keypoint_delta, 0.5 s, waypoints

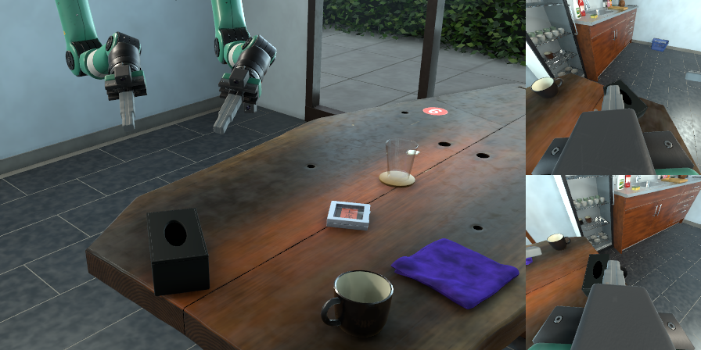R -267 417 1142, 18 41 -89, -98 10 -15, 0. L -84 418 1130, -31 39 -87, -95 -10 29, 0. Base. Camera 671, 0 42 91, 100 0 0

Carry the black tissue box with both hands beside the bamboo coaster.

R500500500500498500500498500 L500500500496499501505500498 B531441556
